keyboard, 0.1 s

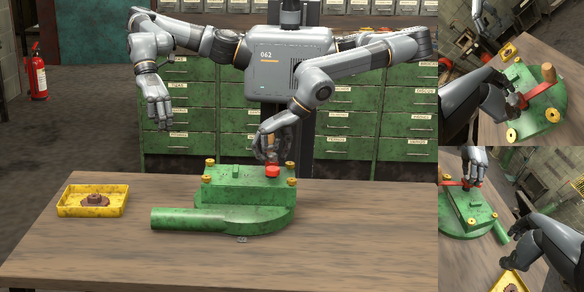R -160 520 1438, 0 100 0, 40 0 -92, 51, tips 17 13 123, 27 80 125, 6 80 125, -13 40 67. L 145 582 1363, 1 100 -1, 100 -1 -2, 37, tips 17 -21 123, 26 -74 124, 6 -74 125, -13 -40 65. Base. Camera 763, 0 38 93, 100 0 0

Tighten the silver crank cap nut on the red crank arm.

L> q8 x1
